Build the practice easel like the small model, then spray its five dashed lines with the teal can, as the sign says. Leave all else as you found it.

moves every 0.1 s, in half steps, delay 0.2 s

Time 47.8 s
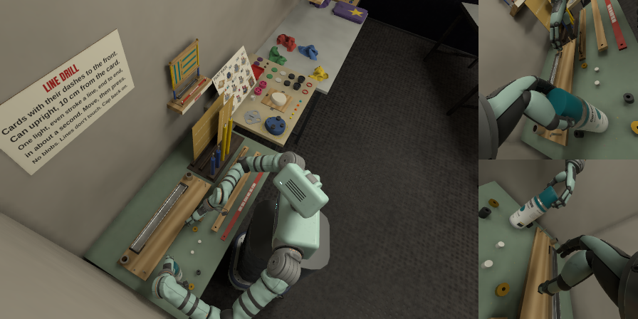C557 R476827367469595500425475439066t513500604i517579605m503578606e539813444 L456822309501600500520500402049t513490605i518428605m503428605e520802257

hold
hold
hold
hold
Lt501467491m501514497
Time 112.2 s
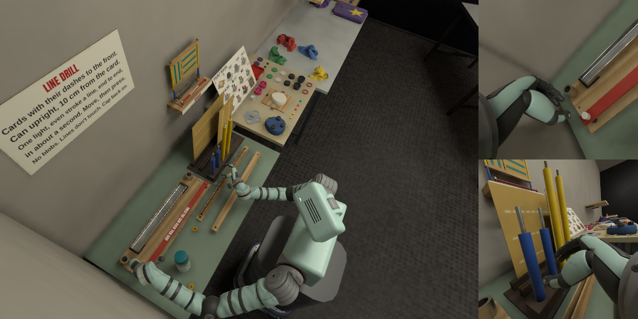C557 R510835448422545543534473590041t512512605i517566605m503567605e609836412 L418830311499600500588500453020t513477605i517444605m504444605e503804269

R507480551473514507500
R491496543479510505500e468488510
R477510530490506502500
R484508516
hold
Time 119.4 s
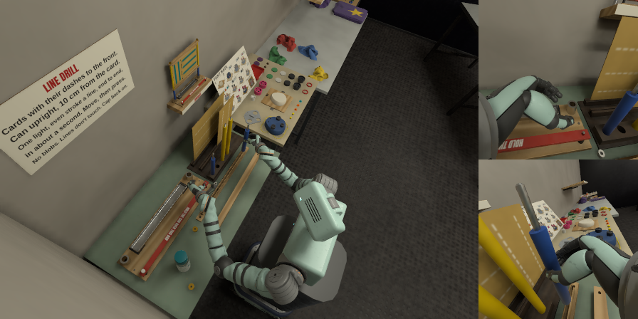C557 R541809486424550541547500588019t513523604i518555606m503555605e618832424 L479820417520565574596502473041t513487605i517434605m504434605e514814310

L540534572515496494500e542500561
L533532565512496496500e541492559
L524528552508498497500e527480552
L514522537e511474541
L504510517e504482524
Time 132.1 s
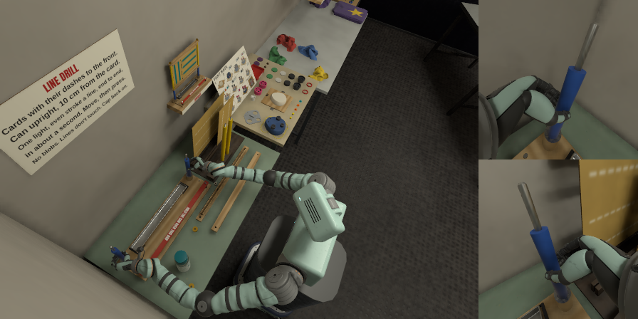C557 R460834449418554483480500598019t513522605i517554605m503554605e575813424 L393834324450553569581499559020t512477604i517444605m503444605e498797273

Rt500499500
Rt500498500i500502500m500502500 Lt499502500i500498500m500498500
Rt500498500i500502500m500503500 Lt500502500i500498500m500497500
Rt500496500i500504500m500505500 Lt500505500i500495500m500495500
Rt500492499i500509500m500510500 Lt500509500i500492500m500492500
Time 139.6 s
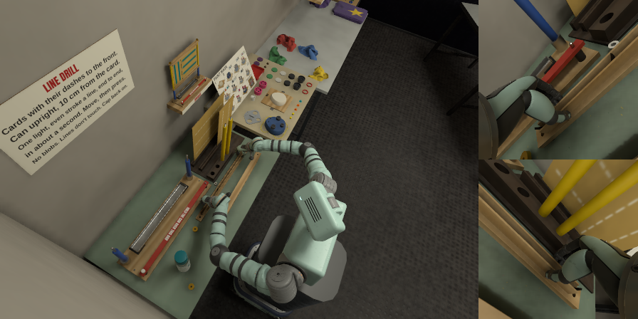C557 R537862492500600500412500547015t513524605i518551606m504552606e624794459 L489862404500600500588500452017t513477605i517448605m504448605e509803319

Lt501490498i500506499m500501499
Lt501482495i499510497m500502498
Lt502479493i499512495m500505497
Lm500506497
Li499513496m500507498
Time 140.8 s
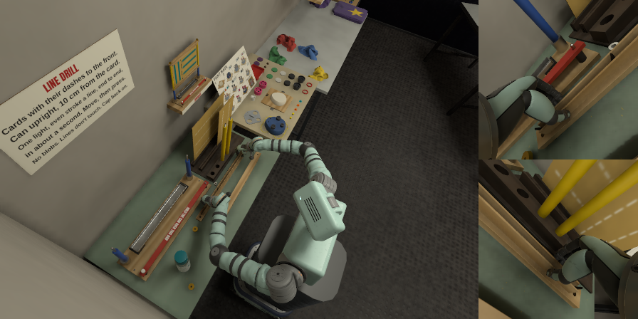C557 R537860492500600500412500547013t513526604i517551605m503552605e625793460 L489860404500600500588500452013t513475604i518450605m503450605e508802318

R480412461 L477412460e465464464
R472412446 L466412448e462464453
R468410440500502500500 L463412443500502500500e463460448
R466412438 L462412442
R466410438500502500500 L462410442500502500500
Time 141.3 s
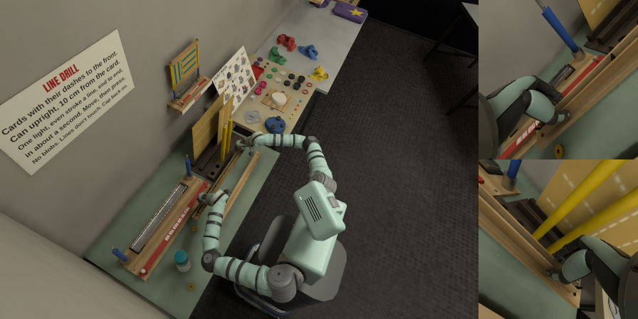C557 R533839484500600500412500548013t513526604i517551605m503552605e626783463 L484839396500600500588500452013t513475604i518450605m503450605e499793309

R468412440 L463412440
R468412440500502500500 L463412440499502498500
R466412438 L462412442
R466412438 L462412442
R466412438500502500500 L463410440500502500500
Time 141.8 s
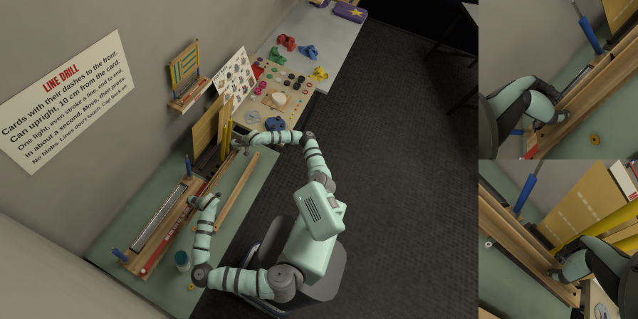C557 R523815468500600500413500550013t513526604i517551605m503552605e618775465 L474815381500600501587500450013t513475604i518450605m503450605e492782294

R466412438 L463412440
R469412439500502500500 L462412442500502500500
R469412439 L463412443
R468412440498502501500 L464410442t501482494i499513495
R468412440 L464412442498502501500
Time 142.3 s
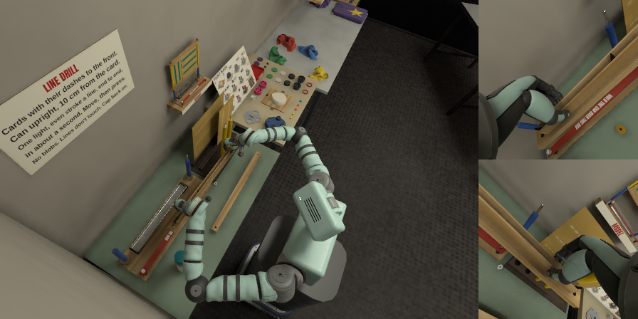C557 R514792451500600501414500551013t512526604i517551605m503552605e603766464 L463792365500600501586500449013t513475604i518450605m503450605e489769281

R468414440500502500500 L463412443
R470416440 L464414445500502500500
R474422445 L469422449
R484450467 L483452468
L498480490
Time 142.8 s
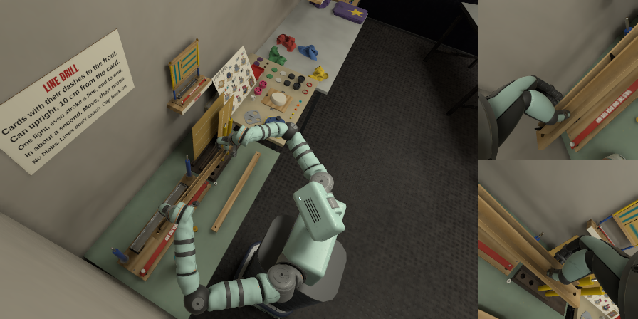C557 R504769435500600500415500553013t512526604i517551605m503552605e586751457 L452769350500600500585500447013t513475604i518450605m503450605e490756272

R504496502 L504494502
hold
hold
R503496498500502500500
hold
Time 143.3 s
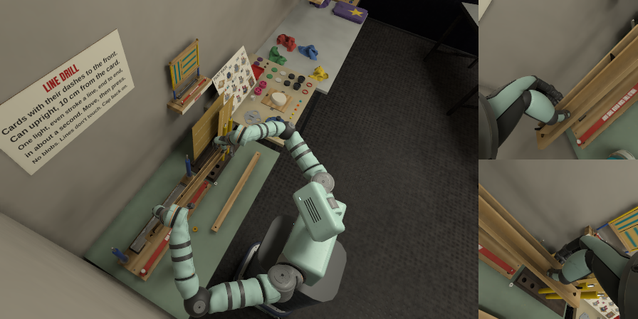C557 R502763431500600500415500552013t513526604i517551605m503552605e582747454 L449763346500600500585500447013t513475604i519450605m503450605e491753271

L504498499
hold
hold
hold
B504498502
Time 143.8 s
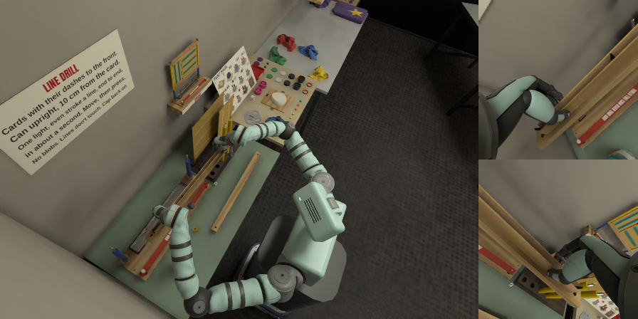C557 R502763431500600500415500553013t512526604i517551605m503552605e582747454 L450764346500600500585500447013t513475604i518450605m503450605e491753271

B515492508
B528485515
B537480521
B540478522
B536481519
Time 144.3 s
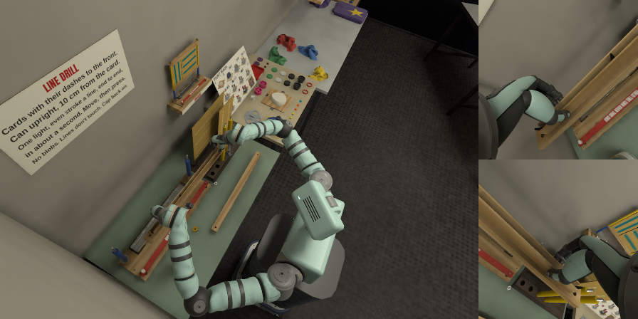C557 R497762432500600501414500551013t512526604i517551605m503552605e575747459 L447763346500600501586501449013t513475604i518450605m503450605e488754274

Lt501482494m501508496 B525487513
hold
hold
hold
hold
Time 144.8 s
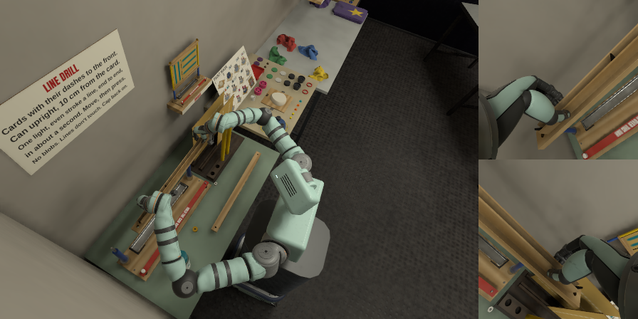C557 R478765445501600499411501546013t512526604i517551605m503552605e558746472 L433765356501600499589499454013t512475604i518450605m503450605e482753281

hold
hold
hold
hold
hold
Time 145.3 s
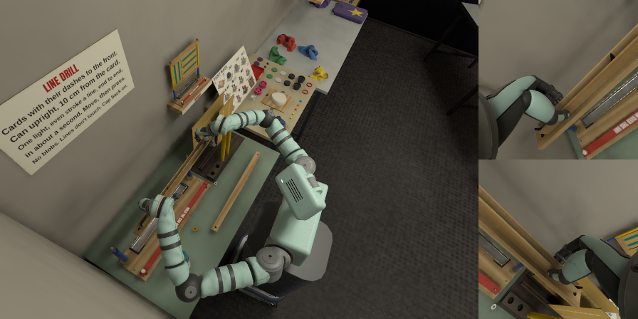C557 R480764443501600500411501546013t512526604i517551605m503552605e558747471 L435764353500600500589500454013t512475604i518450605m503450605e482754282

hold
R480512489 L479512490
R452532484 L448530485
R435542477500502500500 L430542480500502500500
R429544472 L424546475
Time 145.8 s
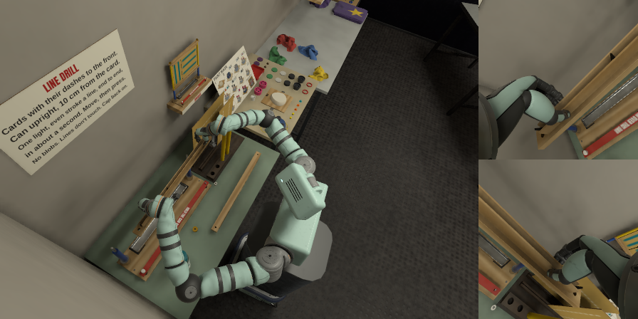C557 R479764441500600500411500546013t512526604i517551605m503552605e557747471 L434764352500600500589500454013t513475604i518450605m504450605e482754281

R431546468501502502500 L424544472
R434544468 L429542472500502503500
R439544472500502503500 L433544474
R444546476 L439544479500502503500
R460548484501502502500 L458546485i498514494m501507497
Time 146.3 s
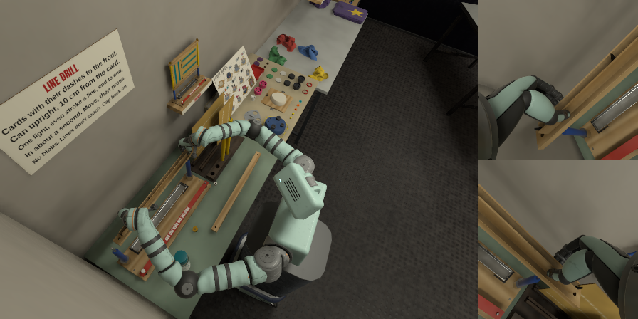C557 R459777434501600500412501547013t512526604i517551605m503552605e543755459 L412777346501600500588500453013t513475604i518450605m504450605e480762285

R480544492 L478544493
R496534498 L494532499
R504522499 L504518499i500513495
R507508500 L507508500
hold
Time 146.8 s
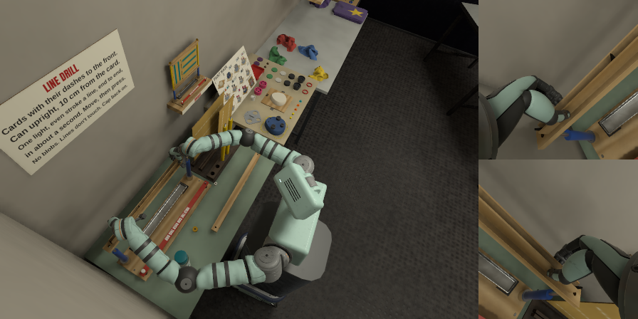C557 R449790430501600500413500549013t512526604i517551605m503552605e537761451 L402790342500600500588500452013t512475604i517450605m505450605e480767289

R503496500
hold
hold
hold
R507494503 L505492504
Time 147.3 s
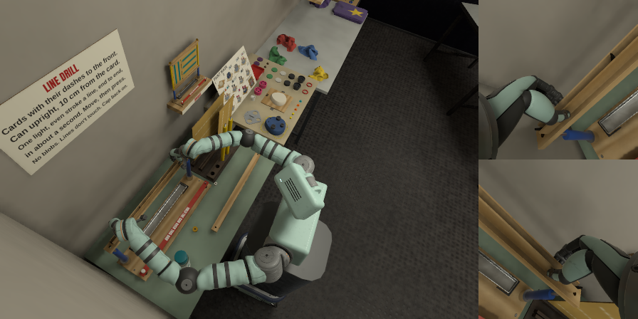C557 R450792430500600500413500549013t512526604i517551605m503552605e537762451 L402792342500600500588500452013t512475604i518450605m505450605e480768289

R508494504
R505496504
L506494501
hold
hold
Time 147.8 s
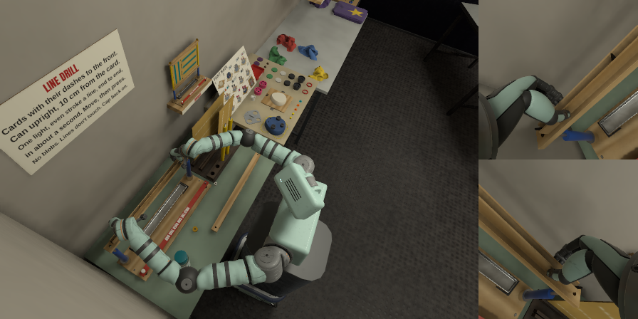C557 R450792431500600500413500549013t512526604i517551605m503552605e537762451 L402792343500600500588500452013t513475604i518450605m505450605e480768289

R506498501 L503498500
R506502501502500503500 L503502500502500503500
R503504500 L506504501t502482494m499506497
R504506499501500504500 L504504499502500503500
R504506499 L504506499
R503506500 L506506501
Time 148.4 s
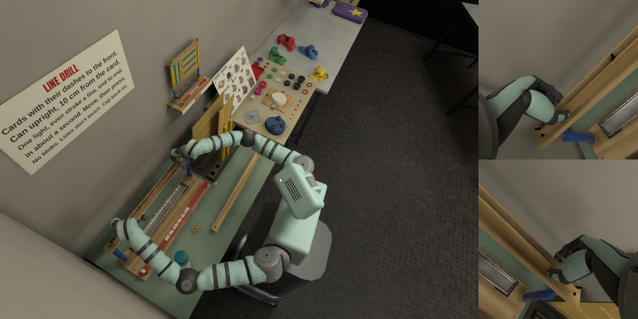C557 R450793431499600501413498548013t512526604i517551605m503552605e537763452 L402793343498600501588502452013t513475604i518450605m505450605e480769288

R503506500 L504504502
R506506501 L504506502
R506506501 L504504499
L504500499
hold
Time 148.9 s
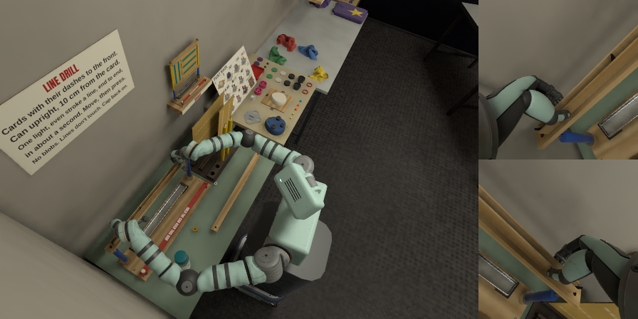C557 R450796430497600501413497548013t512526604i517551605m503552605e538765452 L402796343497600502588503452013t513476604i518450605m503450605e480771288

hold
R504498499 L506498501
R504512502 L506512501
R504528502 L506526501
R503536500 L503534500
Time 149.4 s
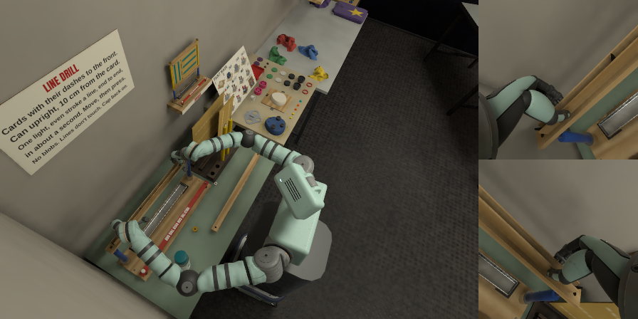C557 R450797430497600501413497548013t512526604i517551605m503552605e538765452 L402797343497600502588503452013t513476604i518450605m503450605e481772287

R503536500 L503536500
R504532502 L506532501
R506524501t502513496i500491497m500494498 L506524501t502486496i499510496m500505498
R506512501t501505499i500497499m500498499 L506510501t500495499i499504499m500502499
Rt500499500i500501500m500501500 Lt500501500i500499500m500499500
